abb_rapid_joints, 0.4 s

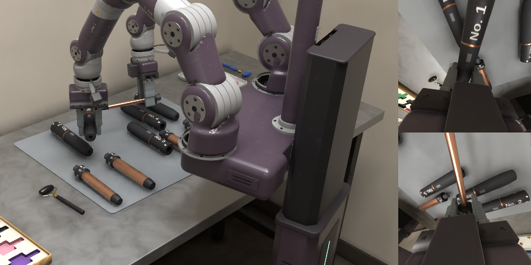R joints -5 35 22 92 7 42 -57, 432 -138 943, -19 7 -98, 81 -56 -20, 34. L joints -10 28 25 96 2 32 -41, 443 116 956, -3 -2 -100, -76 -65 3, 34. Torso joints 764. Base. Camera -497 1322 1814, 40 -78 -49, -87 -49 7
T_ROB_R: MoveAbsJ [-4.8,34.9,21.6,92.3,7.5,41.8,-56.9], vmax, fine, tool0;
T_ROB_R: g_MoveTo 33.6;
T_ROB_L: MoveAbsJ [-10.3,28.1,25.0,96.0,2.0,32.1,-41.3], vmax, fine, tool0;
T_ROB_L: g_MoveTo 33.8;
Set_torso [764.4];
Set_base [0.0,0.0,0.0];

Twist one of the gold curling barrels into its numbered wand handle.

T_ROB_R: MoveAbsJ [2.6,35.7,21.1,90.7,24.8,41.9,-36.6], vmax, fine, tool0;
T_ROB_R: g_MoveTo 0.0;
T_ROB_L: MoveAbsJ [-20.7,25.0,26.2,99.8,13.4,34.0,-40.6], vmax, fine, tool0;
T_ROB_L: g_MoveTo 0.0;
Set_base [0.1,-0.2,0.0];
